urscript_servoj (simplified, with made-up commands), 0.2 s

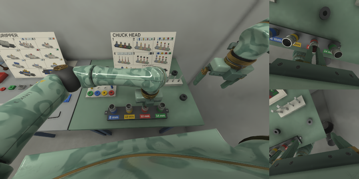R joints 112 88 -101 131 -125 115 -158, 322 -377 216, 0 -1 -100, -28 -96 1, 110. L joints 77 -3 -90 102 111 -115 140, 303 -91 108, 0 0 -100, -5 -100 0, 13. Torso joints 380. Base. Camera 121 -9 543, 54 -7 -84, -12 -99 0
right: servoj([1.9483, 1.5286, -1.7709, 2.2916, -2.1794, 2.0052, -2.7570])
right: rq_move(0)
left: servoj([1.3489, -0.0550, -1.5781, 1.7738, 1.9399, -2.0131, 2.4364])
left: rq_move(225)
set_torso([0.380])
set_base([0.000, 0.000, 0.0000])

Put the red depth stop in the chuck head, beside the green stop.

left: servoj([1.3508, -0.0522, -1.5772, 1.7759, 1.9424, -2.0134, 2.4359])
left: rq_move(195)
set_base([0.000, 0.000, -0.0001])
